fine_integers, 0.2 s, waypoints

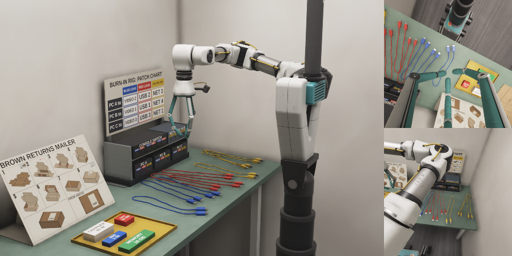R 433 56 300, -2 4 -100, 7 100 4, 17, tips 0 -11 200, 17 10 200, -11 6 199. Base. Camera -510 1583 781, 50 -83 -25, -86 -51 0
43279,5588,30009,-1069,-31213,-580,1656,0,-1124,19964,1706,1008,19970,-1132,633,19931,0,0,0

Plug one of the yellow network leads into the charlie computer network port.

43152,-1344,28912,-2570,-31182,-495,1674,0,-1132,19941,1697,1010,19975,-1163,652,19959,-2,13,3
